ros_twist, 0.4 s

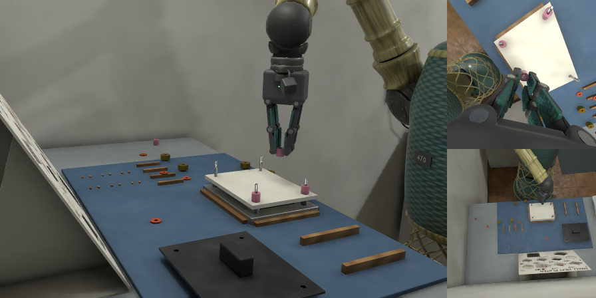R 609 77 123, -1 0 -100, 81 -59 -1, 15. Base. Camera 990 931 342, -28 -93 -24, -96 28 3

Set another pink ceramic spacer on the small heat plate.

twist: {linear: {x: 0.101, y: -0.056, z: -0.002}, angular: {x: 0.01, y: 0.00, z: 0.67}}
gripper: {position: 0.009}
cmd_vel: {linear: {x: 0.000, y: 0.000}, angular: {z: 0.000}}
